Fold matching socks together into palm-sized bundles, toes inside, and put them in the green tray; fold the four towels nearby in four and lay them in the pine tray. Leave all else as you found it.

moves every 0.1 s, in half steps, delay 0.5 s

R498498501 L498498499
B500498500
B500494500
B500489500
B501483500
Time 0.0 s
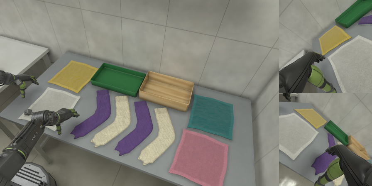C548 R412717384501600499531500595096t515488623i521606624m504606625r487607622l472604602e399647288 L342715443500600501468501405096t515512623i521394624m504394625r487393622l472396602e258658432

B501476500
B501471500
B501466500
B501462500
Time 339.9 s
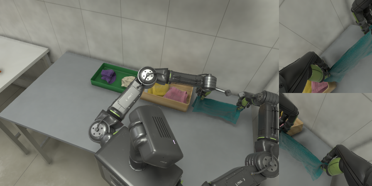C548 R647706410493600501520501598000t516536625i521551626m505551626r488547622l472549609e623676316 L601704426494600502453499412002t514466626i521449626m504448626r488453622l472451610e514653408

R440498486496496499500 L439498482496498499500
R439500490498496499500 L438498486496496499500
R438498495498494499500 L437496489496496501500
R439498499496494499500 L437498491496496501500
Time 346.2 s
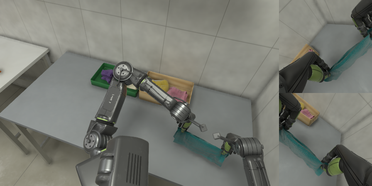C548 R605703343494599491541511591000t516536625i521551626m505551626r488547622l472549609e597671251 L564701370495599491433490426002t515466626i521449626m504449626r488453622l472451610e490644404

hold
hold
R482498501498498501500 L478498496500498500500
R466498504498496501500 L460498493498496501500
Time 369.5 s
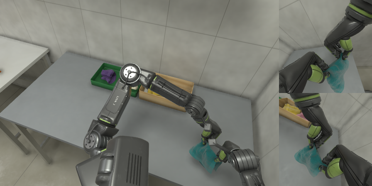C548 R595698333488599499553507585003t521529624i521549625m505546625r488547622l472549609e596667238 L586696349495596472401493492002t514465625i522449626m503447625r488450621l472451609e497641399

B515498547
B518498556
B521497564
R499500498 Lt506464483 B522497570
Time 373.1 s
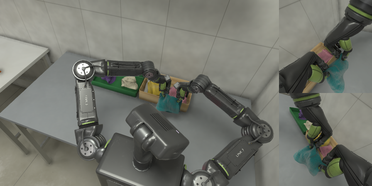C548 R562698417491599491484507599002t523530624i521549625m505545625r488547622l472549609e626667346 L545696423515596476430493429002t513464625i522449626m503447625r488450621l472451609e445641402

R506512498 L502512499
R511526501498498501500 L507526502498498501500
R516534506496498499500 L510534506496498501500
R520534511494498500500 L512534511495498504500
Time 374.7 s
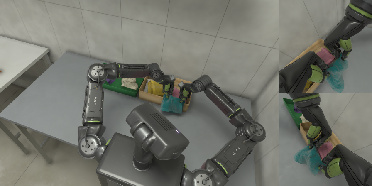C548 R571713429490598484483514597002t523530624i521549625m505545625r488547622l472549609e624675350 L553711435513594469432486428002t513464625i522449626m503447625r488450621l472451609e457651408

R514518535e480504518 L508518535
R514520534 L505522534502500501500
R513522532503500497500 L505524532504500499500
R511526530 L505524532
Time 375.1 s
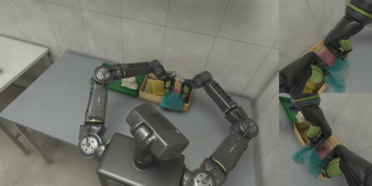C548 R574715437489598483482515597002t523530624i521549625m505545625r488547622l472549609e620677355 L556713443513594467432484429002t513464625i522449626m503447625r488450621l472451609e462657411

R511526530504500499500 L505524532504498499500
R512526528506500498500 L505524532506498500500
R512526528508500498500 L506522529508500500500e522520498
R512528528509502495500 L506520527510500497500e523520502
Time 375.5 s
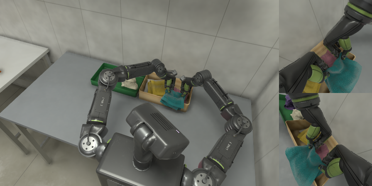C548 R576720445489598483482515597002t523530624i521549625m505545625r488547622l472549609e616678359 L559718451513594468432485429002t513464625i522449626m503447625r488450621l472451609e468663412

R512524528509502495500 L506516529510500497500e520522498
R512520528509500495500 L504514530512500497500e521520500
R512516528511500495500 L504508530512500497500
R512512526512500497500 L504506528512500497500
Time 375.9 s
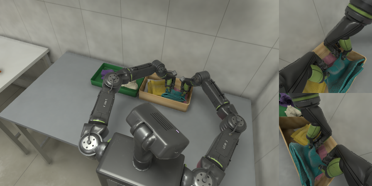C548 R578726452490599486482512598002t523530624i521549625m505545625r488547622l472549609e612681362 L561723458514595471432488428002t513464625i522449626m503447625r488450621l472451609e473669413

R512508520510500497500 L505502524510500497500
R508504514507500496500 L501500518508498498500
R507502509
hold
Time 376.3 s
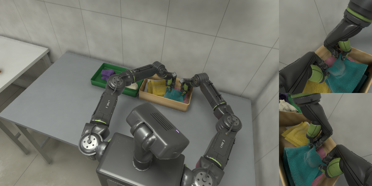C548 R580731459493599492483506598002t523531624i521550625m505545625r488547622l472549609e609685365 L563727464516596478431494427001t513464624i522449626m503447625r488450621l472451609e477672413

hold
R503498497
hold
Rt496532487i497479490m500492495 Li497522489m502510495
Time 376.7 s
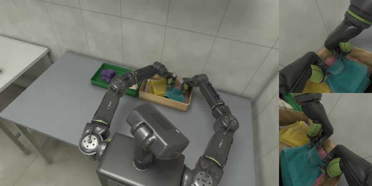C548 R582733463494600498483501598002t524531624i521550626m505546625r488547622l472549609e608686366 L565728469518597483432500427001t513464624i522448626m503447625r488450621l472451609e480675412

R501498498t495525491i499488495m499499497r499505500l499505501 L494498502t505475489i498514494m501504497r500498499l499496501
R499498498t493508498i500506500m499512499r499512500l499512501 L492498502t503494497i499496500m501494499r500493500l499489501
R500500500502500499500t491496500i499515500m499517501r499520500l499519501 L492500502502500499500t502508500i499487500m500489500r500483500l499481501
R500500500504500499500t490494500i499516500m500519500r500517501l500514500 L496500501504500499500t501511500i499485500m501487500r500485500l500483500
R500498500506500498500t492491501i498514499m500514500r501510500l501507499 L498500501506500498500t500513501i500484499m500489500r500488500l501491499
R500496500506500498500t495493501i499507499m500506500l501504499 L500500500506500498500t499510500i500493499m500495500r500496500l501496499
R499496502506500498500t497495500i499501499m500501500r500501499 L501500502506500498500i500500499m500499500
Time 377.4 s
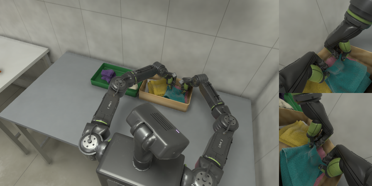C548 R582733463495600499483500598003t524531624i523551626m504547625r488549622l472551610e607687366 L564728469518597483432500427002t514464624i522447626m504446625r488449621l472449610e480675412

R499498502508500498500i500498500 L501500502508502498500
R501496502510500497500t499499500 L499500502510500497500m500501500
R501494502510500497500t501502500i501501500r500497500l500497500 L499498502510500497500t500500501
R501492504508500498500t503509499i500499500m500499500r500496500l500496500 L501494502508500498500t500494499i500503499m500501499r500505500l500505500
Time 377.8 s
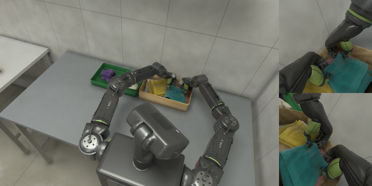C548 R582733464496600502483498598027t514526624i521569626m504568625r488567622l472567610e608687366 L564729470519597486432503427028t515474624i521431626m504432625r488432621l472431610e478675413

R501490504505500496500t503514497i500496499m500497499 L501490504505500496500t501484497i500507498m500503499
R499486504t503515497i500494499m500496499r500498500 L499486504505500496500t500497500i501500500m500500501r500499500l500499500
R499480502504500499500t500496501i501500500m500501500r500503500l500504500 L499482504t500495499i500501500m500501500r500502500l500502500
R500472500i500502501m500502501r500504500 L499476502502500499500t500492498i500504499m500503499r500503500l500503500
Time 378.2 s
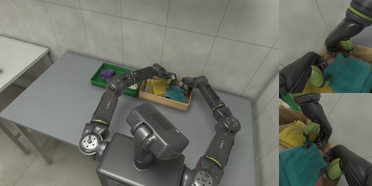C548 R583733465497600507483492598030t512523624i520568625m504568625r487568621l472569609e609688364 L564729471520598492432508427031t515478624i521433625m504432625r488432621l472430609e477675413

R499466498 L499468498
R497460497e493476504 L499462496t499506502i500496501m500498501r500496500l501496500e504496501
R496454495496500501500 L496458493496500501500e507480496
R500446485 L490454486
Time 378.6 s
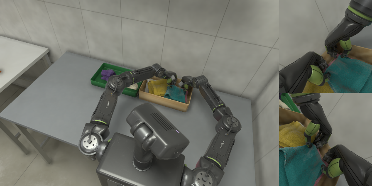C548 R583731467499599511483489598013t516537622i521564625m504565624r487564621l472566609e610687364 L565727473522597496432512428020t516470623i521436624m504434625r488435621l472433609e476674413

R499442475496500501500 L486448481496500501500
R498444465494500502500 L480448473494500502500t500501500
R495444462 L480446466494500502500
R494450458496500501500 L477450463
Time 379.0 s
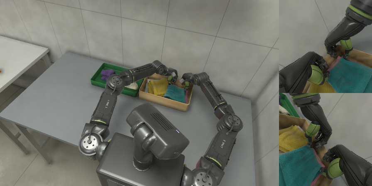C548 R583724467499599512483488598026t514526624i521567626m504567625r487568621l472570609e610684364 L565721473522597496432512428016t515467623i521437624m504435625r488436621l472434610e476672413

R492460457494500502500 L481458462496500501500
R494476473 L487476477
R499492490 L495492491
hold
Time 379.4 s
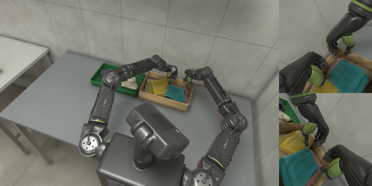C548 R583712461498600508483492598026t514526624i521567626m504567625r487568621l472570609e612677362 L562710468521597492432509427026t515474625i521433625m504433626r488433621l473431609e472664412

hold
R493492481500502500500t501495500i500505500m500505500r500505500l500505500 L480492487501498502500t500506500i500494500m500494500r500494500l500494500
R488484464498506501500t501483500i500517500m500515500r500516500l500517500 L461484474501494504500t500518500i500482500m500482500r500488501l500482500e464466490
R489480453498510501500t500472500i500528500m500522501r500525501l500526497 L446478465502492506500t500529500i500472500m500473500r500472500l498473497e451456483
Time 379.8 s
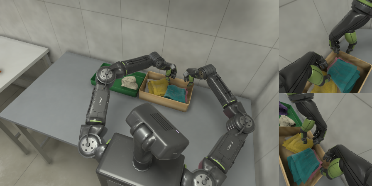C548 R582705454497600506483494598026t514526624i521567626m504567625r487568621l472570609e616673358 L558703462520597490432507427026t515474624i521433625m504433626r488433621l473431609e466658411

R488480449497512503500t500470500i500531499m500529501r500528501l499526494 L442478463502492506500t501530499i500470499m500468499r500467500l499475494e448458479
R487480448497512503500m500523500r500521500l501517494 L440480463502490506500i500480499m500477499r500476500l500485494
R485478448497510503500t500487498m500517499r500512499l500509495e518480474 L440478463502490506500t500513498r500487499l501492496
R485478446496510501500i500504499r500508499 L439478461500490506500i500496499m500496500l500494497
